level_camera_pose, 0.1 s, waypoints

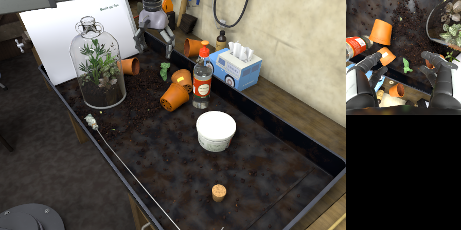R -70 499 865, -1 100 0, -94 -1 33, 85, tips 18 -54 147, 18 47 147, -18 47 147, -18 -48 147. Camera 696, -1 69 73, 100 1 0
R483625466499600500406499533085t500500500i500500500m500500500r500500500

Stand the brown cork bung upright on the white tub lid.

R483625441500600500408500540060t500514500i500488500m500488500r500512500
